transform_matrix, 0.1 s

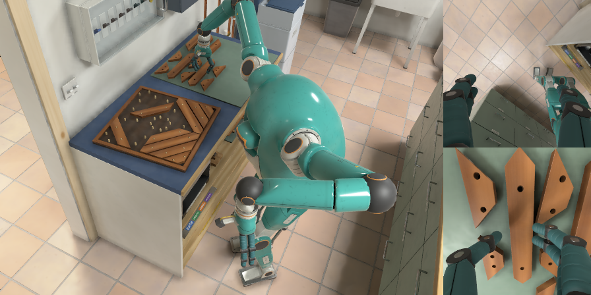R 170 -711 48, 1 -2 -100, 77 -63 2, 49, tips 0 -33 145, 12 33 146, -12 32 147. L 301 415 225, 0 -1 -100, 0 -100 1, 126, tips 0 75 145, 12 -74 147, -12 -74 147. Base. Camera 557 956 1209, -21 -67 -71, -97 24 6
right matrix: 0.633 0.774 0.009 0.170 0.774 -0.633 -0.016 -0.711 -0.007 0.017 -1.000 0.048; gripper: 0.049; thumb: 0.000 -0.033 0.145; index: 0.012 0.033 0.146; middle: -0.012 0.032 0.147
left matrix: 1.000 -0.001 0.001 0.301 -0.001 -1.000 -0.006 0.415 0.001 0.006 -1.000 0.225; gripper: 0.126; thumb: 0.000 0.075 0.145; index: 0.012 -0.074 0.147; middle: -0.012 -0.074 0.147
base: 0.000 0.000 0.000

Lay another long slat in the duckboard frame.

right matrix: 0.633 0.774 0.008 0.170 0.774 -0.633 -0.016 -0.710 -0.007 0.016 -1.000 0.041; thumb: 0.000 -0.034 0.145; index: 0.012 0.032 0.146; middle: -0.012 0.033 0.147
